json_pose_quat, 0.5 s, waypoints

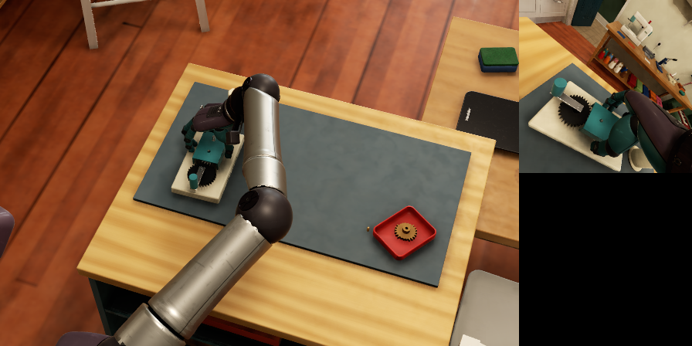R 656 94 53, 0 0 -100, -6 100 0, 68, tips 16 5 124, 24 88 125, 7 88 125, -10 41 60, -22 40 54. Base. Camera -435 -430 1555, 57 21 -80, 35 -94 0
{"arm": {"position": [0.656, 0.094, 0.053], "rotation": [0.002, -0.029, 1.000, 0.000], "gripper": 0.068, "thumb": [0.016, 0.005, 0.124], "index": [0.024, 0.088, 0.125], "middle": [0.007, 0.088, 0.125], "ring": [-0.010, 0.041, 0.060], "little": [-0.022, 0.040, 0.054]}, "base": [0.000, 0.000, 0.000]}

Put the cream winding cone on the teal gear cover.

{"arm": {"position": [0.666, 0.094, 0.115], "rotation": [0.002, 0.045, 0.999, 0.000], "gripper": 0.057, "thumb": [0.016, 0.011, 0.124], "index": [0.024, 0.082, 0.126], "middle": [0.007, 0.083, 0.125], "ring": [-0.010, 0.040, 0.066], "little": [-0.021, 0.039, 0.059]}, "base": [0.000, 0.000, 0.001]}
